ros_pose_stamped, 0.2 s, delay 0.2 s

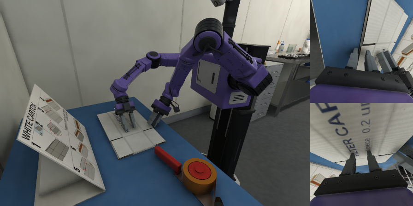R 569 56 29, -14 56 -81, -97 -24 0, 35. L 448 46 24, 56 14 -82, 79 20 58, 24. Base. Camera 640 736 473, -26 -87 -42, -96 28 1
right_pose: {position: {x: 0.5687, y: 0.0556, z: 0.0290}, orientation: {x: -0.751, y: 0.585, z: 0.240, w: 0.189}}
right_gripper: {position: 0.0354}
left_pose: {position: {x: 0.4484, y: 0.0462, z: 0.0235}, orientation: {x: 0.584, y: 0.753, z: 0.239, w: 0.188}}
left_gripper: {position: 0.0236}
base: {forward: 0.0000, left: 0.0000, turn_left: 0.000}

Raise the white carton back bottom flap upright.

right_pose: {position: {x: 0.5680, y: 0.0563, z: 0.0170}, orientation: {x: -0.752, y: 0.586, z: 0.239, w: 0.183}}
right_gripper: {position: 0.0356}
left_pose: {position: {x: 0.4522, y: 0.0471, z: 0.0216}, orientation: {x: 0.585, y: 0.753, z: 0.238, w: 0.187}}
